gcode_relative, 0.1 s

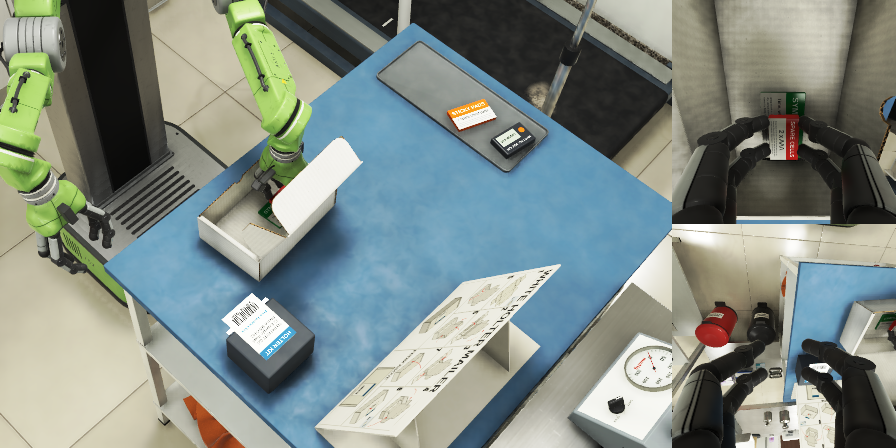R 481 -447 222, 33 12 -94, -8 99 10, 40, tips 18 -28 146, 18 28 147, -18 28 147, -18 -28 147. L 554 -44 43, -1 0 -100, -100 -7 1, 29, tips 19 22 146, 18 -23 146, -18 -22 146, -18 23 146. Base. Camera 1257 -805 1581, -32 43 -84, 73 68 7

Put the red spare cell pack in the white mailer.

T1 G91 G1 X0.0 Y0.0 Z0.0 A0.0 B0.0 C0.0 S40.2
T2 G91 G1 X-0.2 Y0.2 Z-3.8 A0.0 B0.0 C0.0 S14.1
